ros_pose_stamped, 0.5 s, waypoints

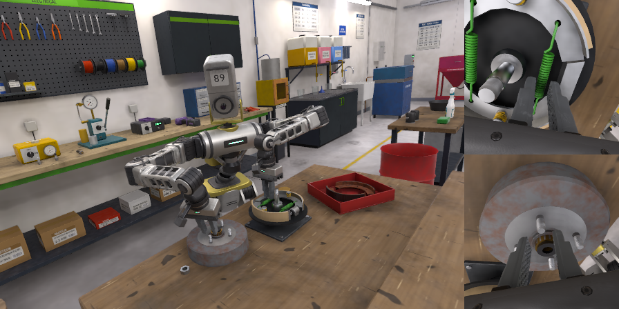R 469 -288 96, -24 24 -94, -71 -70 0, 28. L 381 -7 100, 3 0 -100, -94 -33 -3, 16. Base. Camera 1226 -518 567, -88 39 -28, 43 90 -10
right_pose: {position: {x: 0.4695, y: -0.2884, z: 0.0961}, orientation: {x: -0.908, y: 0.381, z: 0.159, w: 0.067}}
right_gripper: {position: 0.0280}
left_pose: {position: {x: 0.3810, y: -0.0070, z: 0.0996}, orientation: {x: -0.816, y: 0.579, z: -0.011, w: 0.010}}
left_gripper: {position: 0.0161}
base: {forward: 0.0000, left: 0.0000, turn_left: 0.000}

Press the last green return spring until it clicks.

right_pose: {position: {x: 0.4697, y: -0.2878, z: 0.0962}, orientation: {x: -0.908, y: 0.382, z: 0.158, w: 0.065}}
left_pose: {position: {x: 0.3848, y: -0.0167, z: 0.1018}, orientation: {x: -0.816, y: 0.578, z: -0.003, w: 0.000}}
base: {forward: -0.0003, left: 0.0001, turn_left: 0.000}
